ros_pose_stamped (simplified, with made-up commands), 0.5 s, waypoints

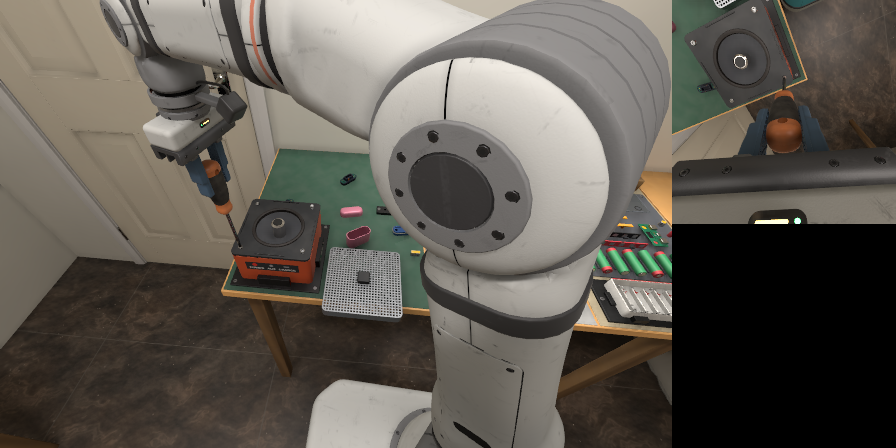R 345 405 266, 0 -1 -100, -96 28 0, 31. Base. Head 8 48. Camera 1 161 580, 66 9 -74, 14 -99 0
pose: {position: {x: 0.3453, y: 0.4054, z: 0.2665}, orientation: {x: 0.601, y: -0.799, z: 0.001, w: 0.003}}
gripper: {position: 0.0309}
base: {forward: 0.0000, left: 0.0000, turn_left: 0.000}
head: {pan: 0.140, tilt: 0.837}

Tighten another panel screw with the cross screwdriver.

pose: {position: {x: 0.3476, y: 0.4023, z: 0.2632}, orientation: {x: 0.058, y: -0.998, z: 0.001, w: -0.001}}
gripper: {position: 0.0216}
